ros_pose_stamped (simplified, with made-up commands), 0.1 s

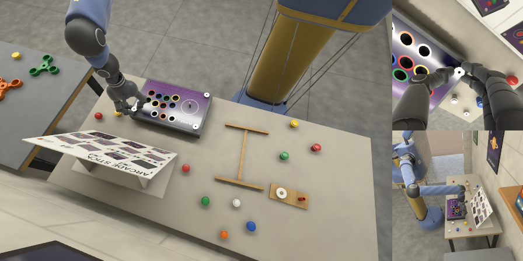R 711 -603 82, -1 0 -100, 63 -78 0, 13, tips 0 -18 176, 15 17 178, -15 18 178. Base. Camera 971 -183 765, -36 -17 -92, -40 92 -1
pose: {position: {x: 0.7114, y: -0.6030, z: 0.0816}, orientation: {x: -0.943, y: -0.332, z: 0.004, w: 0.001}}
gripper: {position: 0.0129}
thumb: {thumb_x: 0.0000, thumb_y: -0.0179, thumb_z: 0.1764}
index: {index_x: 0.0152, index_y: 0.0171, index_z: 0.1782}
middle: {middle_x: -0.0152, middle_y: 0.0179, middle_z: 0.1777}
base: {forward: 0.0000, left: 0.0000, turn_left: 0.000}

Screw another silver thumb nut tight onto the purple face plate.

pose: {position: {x: 0.7119, y: -0.6034, z: 0.0837}, orientation: {x: -0.932, y: -0.362, z: 0.004, w: 0.002}}
gripper: {position: 0.0141}
thumb: {thumb_x: 0.0000, thumb_y: -0.0195, thumb_z: 0.1764}
index: {index_x: 0.0152, index_y: 0.0176, index_z: 0.1777}
middle: {middle_x: -0.0152, middle_y: 0.0184, middle_z: 0.1782}
